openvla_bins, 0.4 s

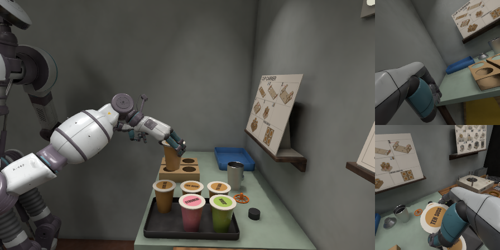R -59 90 853, 41 68 61, 72 17 -67, 72, tips 21 12 153, 30 106 154, 6 103 154. L -286 106 1404, 51 81 29, -80 57 -20, 0, tips 30 -54 100, 26 -60 154, 8 -55 93. Base. Camera 1335, 2 -98 -22

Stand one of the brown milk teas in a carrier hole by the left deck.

143 110 196 128 128 128 123 128 128 128 128 128 128 128 128 128 128 128 128 128 128 128 0 128 128 128 128 128 128 128 128 128 128 128 128
